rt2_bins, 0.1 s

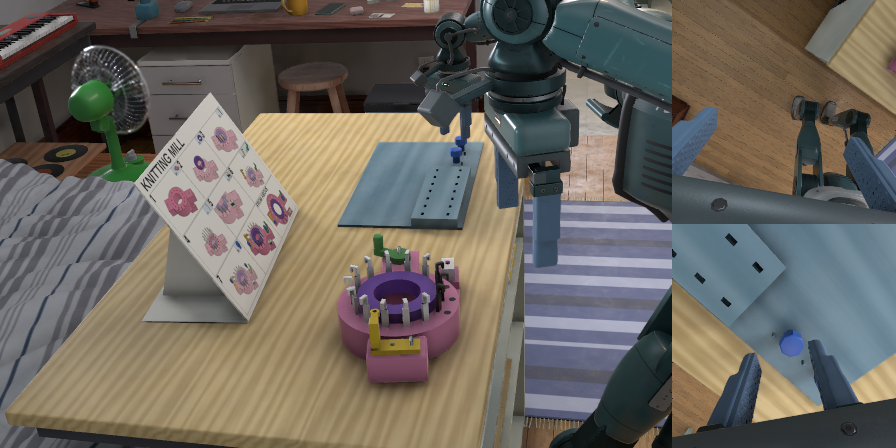R 243 -649 82, 0 0 -100, 63 -77 0, 42. L 387 331 388, 0 0 -100, 0 -100 0, 110. Base. Camera 608 1077 800, -5 -89 -46, -99 11 -10

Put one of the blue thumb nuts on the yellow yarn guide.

0 127 127 122 130 127 129 157 128 128 128 128 128 128 0 128 128 128
